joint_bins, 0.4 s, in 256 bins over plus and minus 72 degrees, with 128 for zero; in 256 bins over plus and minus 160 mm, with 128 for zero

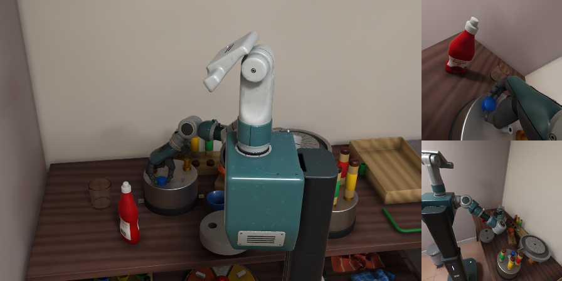R joints -41 46 45 103 74 -59 -27, 322 -517 952, 0 1 -100, 100 8 0, 27, tips 15 25 124, 24 67 125, 6 67 125, -9 40 60, -21 39 54. Torso joints 827. Base. Camera 128 1001 2010, 1 -86 -51, -100 -2 1

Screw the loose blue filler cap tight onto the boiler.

151 107 118 147 51 99 217 33 128 128 128 128 128 128 128 128 128 128 129 127 128 129 127 129 128 128 128
